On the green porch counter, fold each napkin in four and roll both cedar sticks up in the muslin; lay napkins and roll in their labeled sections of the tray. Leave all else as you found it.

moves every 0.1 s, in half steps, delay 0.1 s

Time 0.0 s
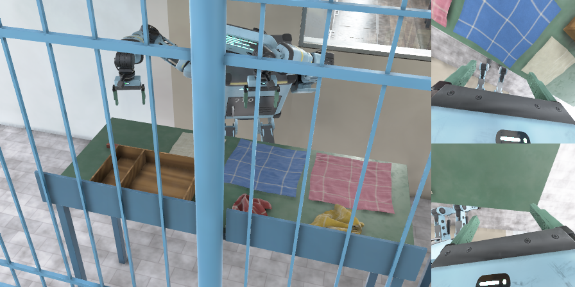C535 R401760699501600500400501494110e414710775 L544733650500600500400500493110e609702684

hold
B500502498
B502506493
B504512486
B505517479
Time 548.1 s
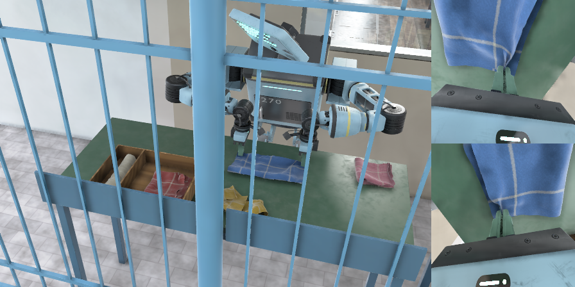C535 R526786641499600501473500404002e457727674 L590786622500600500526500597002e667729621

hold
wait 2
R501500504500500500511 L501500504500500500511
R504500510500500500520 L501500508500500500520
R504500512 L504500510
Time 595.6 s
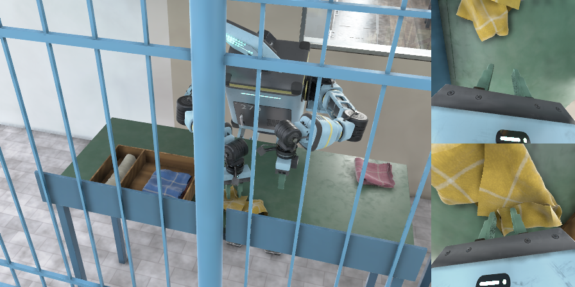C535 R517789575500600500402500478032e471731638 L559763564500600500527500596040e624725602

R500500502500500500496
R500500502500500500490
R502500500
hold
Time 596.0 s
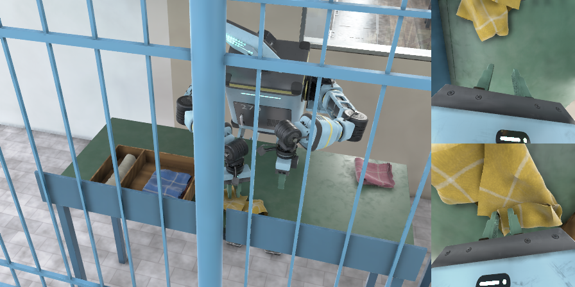C535 R517789575500600500402500478022e471731638 L559763564500600500527500596040e624725602

R504500501
R502500502500500500494
R502500502
R502500500500500500497
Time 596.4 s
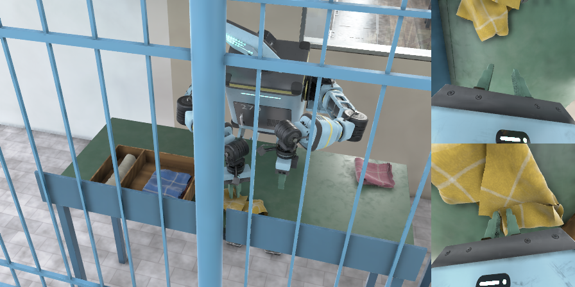C535 R518789575500600500402500478016e471731637 L559763564500600500527500596040e624725602

R502500500
R504500501500500500494
R506500501500500500494
R506500501500500500495e504492499
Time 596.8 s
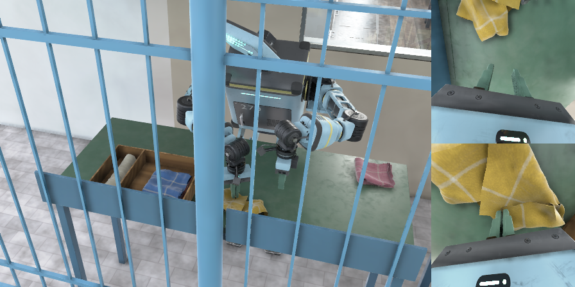C535 R518789576500600500402500478003e472731637 L559763564500600500527500596040e624725602

hold
hold
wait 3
R500492502
R499482504
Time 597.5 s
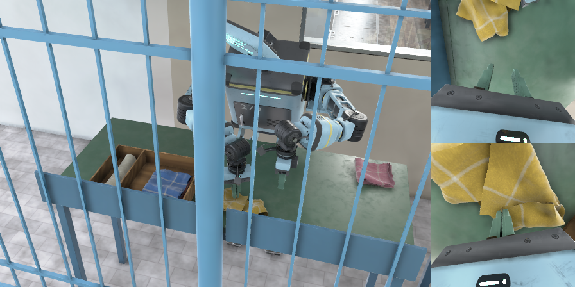C535 R519789576500600500402500478002e472730637 L559763564500600500527500596040e624725602

R497474505
R497474505
R497476505
R497480505
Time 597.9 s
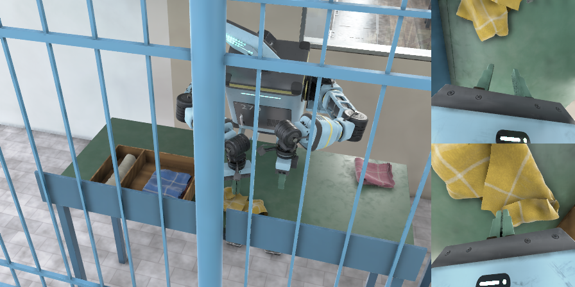C535 R519784577500600500402500478002e471728638 L559763564500600500527500596040e624725602

R498488502
hold
R500500500
hold
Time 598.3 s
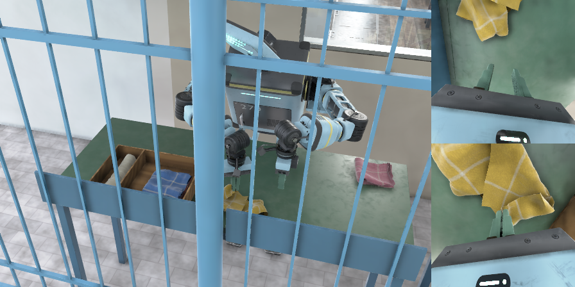C535 R518781577500600500402500478002e470726638 L559763564500600500527500596040e624725602

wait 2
R497494507500490500500
R494490511500480500500 L498502500
R492488513500476500500 L496504501
R492488515500476500500 L494504501
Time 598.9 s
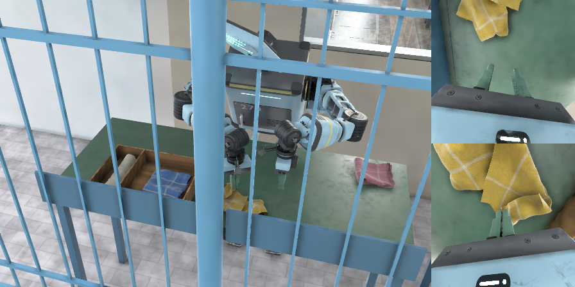C535 R517780579500600500405500469002e469726639 L559763564500600500527500596040e624725602

R492486515500474500500 L494504503
R490486516502472500500 L492504503
R489486518502470500500e479490509 L490504504
R489488518500468500500e479484509 L488504502
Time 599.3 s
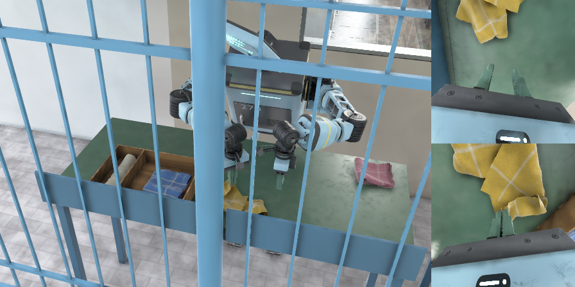C535 R515777582500600500413500451002e464725640 L558764565500600500527500596040e623725602

R487488518500468500500e476490512 L486506504
R485488519500466500500 L485506504
R483488519500464500500 L483508505
R483490521502462500500 L481508505
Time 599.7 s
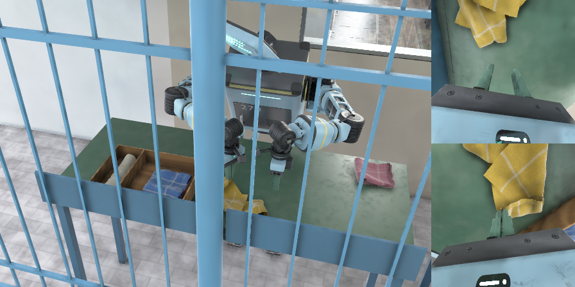C535 R512774586500600500428500431002e459723642 L555765566500600500527500596040e621726602

R483490521502462500500 L477508506
R481490521500462500500 L475510506e480494499
R479492522500462500500 L471510507e473496498
R479492522500464500500 L467510509
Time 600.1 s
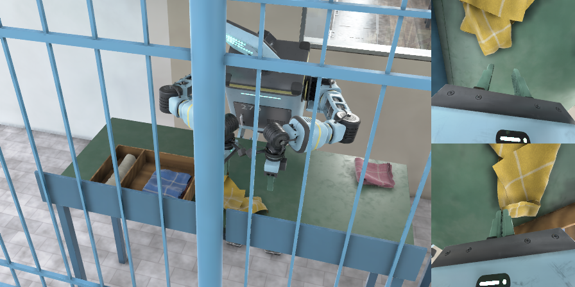C535 R508772591500600500451500413002e454722645 L549767567500600500527500596040e617726602

R481494519500464500500 L465512510
R482492515500464500500 L465510508500500500500
R484494513500466502500 L467512507
R483494511500470500500e485490510 L469514507
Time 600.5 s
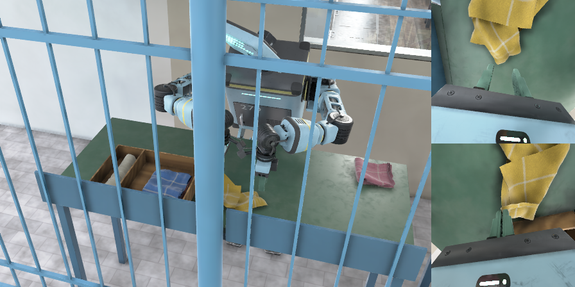C535 R504770595500600500476500403002e449723648 L542769569500600500527500596040e611727602

R485496506500474500500e487490510 L469514509
R486496504500478500500e489500508 L469516509
R490498504500482500500e494504503 L471518507
R492498503500484500500 L471518507
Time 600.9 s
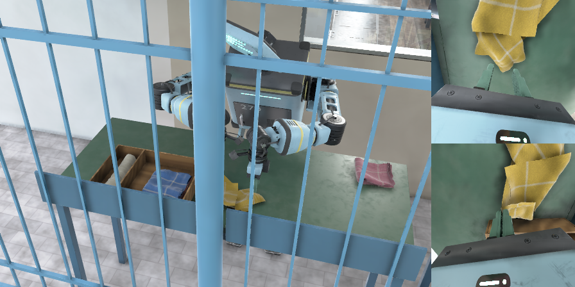C535 R501769596500600500494500400002e446722650 L535773570500600500527500596040e605729602

R492498501500486500500 L471516507
R492498501500488500500 L471518507
L482510503
hold
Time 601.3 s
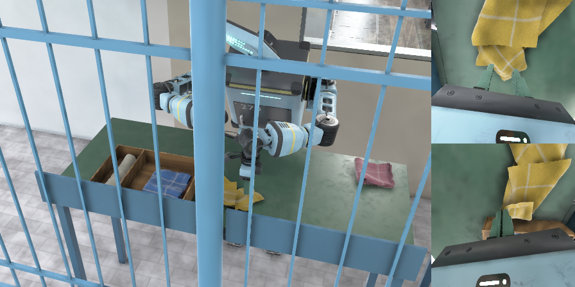C535 R499769596500600500504500400002e444722651 L529776571500600500527500596040e599730603

hold
hold
L500500500
R501506504 L498498502
R502514512500498498500 L499496508500500502500
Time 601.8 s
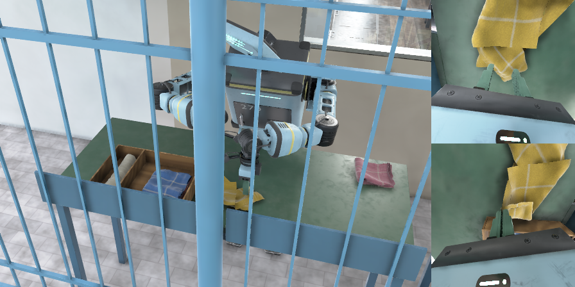C535 R499769596500600500504500400002e444722651 L529776571500600500527500596040e599730603

R503522518499498494500 L496494515501500504500
R503524520499500492500 L495496519503500504500
R502528524499502492500 L491496522503500504497
R504532526499502492500 L490498524501500506500
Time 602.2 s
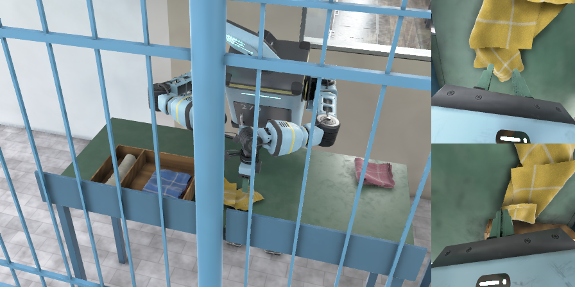C535 R500773600504600499505499400002e441725653 L528775574498600501527500596040e600731603

R504532524499504492500 L488500526501500506500
R504530524498504490500 L486504526503500506500
R501526522496504490500 L484504527503500506500
R501524518497506492500e479510520 L486506525
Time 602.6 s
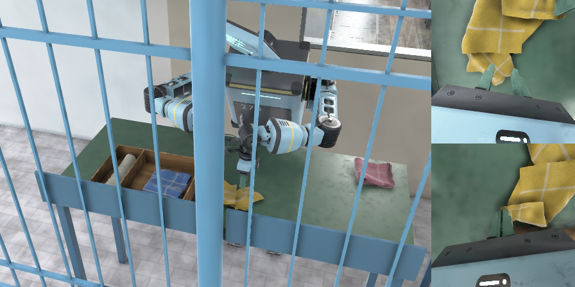C535 R500780605510599498502498400002e436730656 L525776580494600502527500596037e601732602

R502516514 L491504518500500502500e500498500
L495502509500500502500
hold
R500502500 L500502500
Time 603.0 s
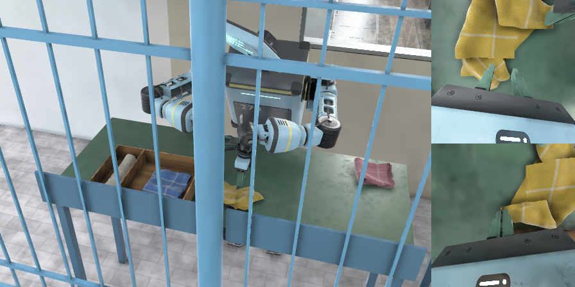C535 R501783608513599496499496400002e433731659 L523776583492600502527500596037e601732602

hold
hold
L495504507
L488508512500498498503
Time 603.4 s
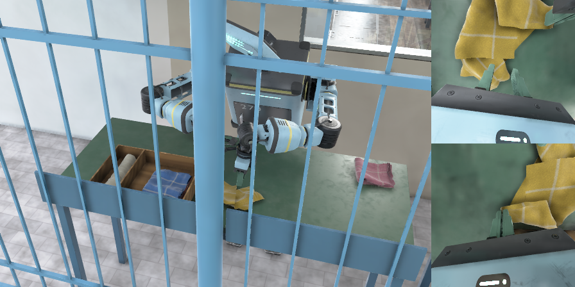C535 R501783608513599496499496400002e433731659 L523776583492600502527500596037e601732602

L484512515499498496500
L486514514499498496500
L488518512499498496500
L488520512499496496504
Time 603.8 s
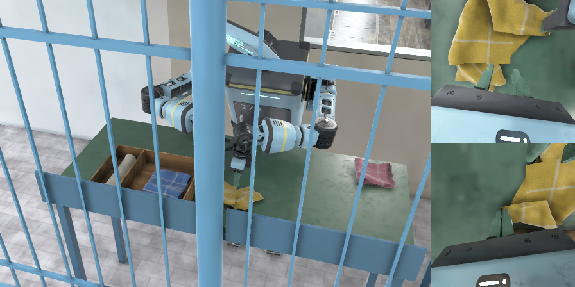C535 R501783608513599496499496400002e433731659 L520779586494600502525500597040e598733603

L489522510499496496500
L493524505
L496524501500500498500
L496522501
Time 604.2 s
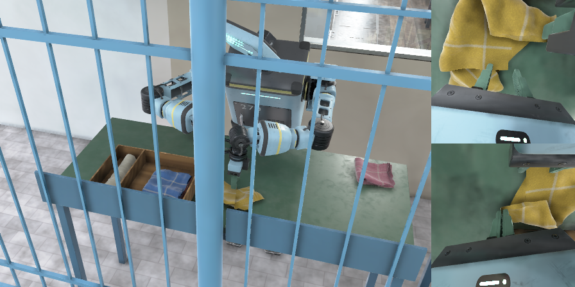C535 R501783608513599496499496400002e433731659 L518784588496600501523500597044e595735604

L496522503
L498520502
hold
hold
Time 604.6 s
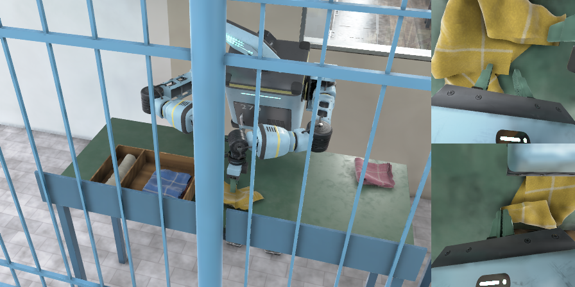C535 R501783608513599496499496400002e433731659 L518789588497600501523499597044e594738604

hold
L500502500
hold
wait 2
L500500500500500500496
